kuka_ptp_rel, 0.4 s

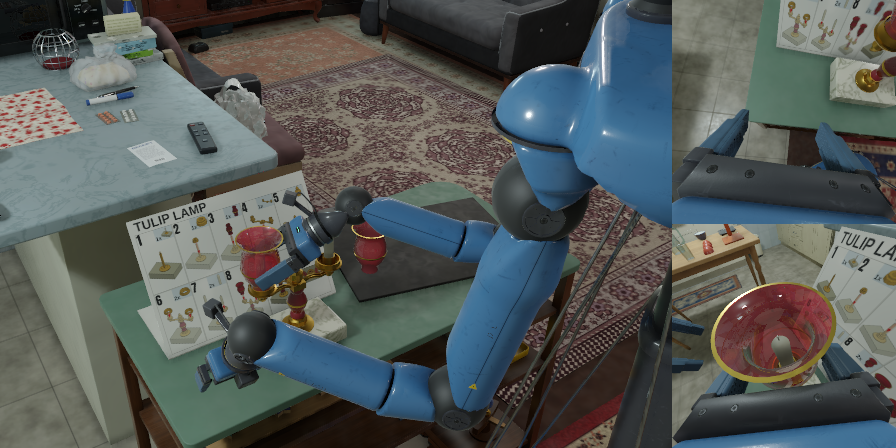R joints -24 16 90 24 -53 154, 622 119 944, 59 61 -53, 72 -70 0, 88. L joints 25 5 106 27 -88 133, 533 327 879, 51 -27 -82, -45 -89 2, 94. Torso joints 678. Base. Camera -125 999 1783, 46 -71 -54, -84 -55 0

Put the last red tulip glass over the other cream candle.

R: PTP_REL {A1 0.10, A2 -0.37, A3 0.79, A4 -0.02, A5 -0.40, A6 0.08}
R: GRIP(94.0)
L: PTP_REL {A1 0.00, A2 -0.06, A3 0.10, A4 0.00, A5 -0.02, A6 0.01}
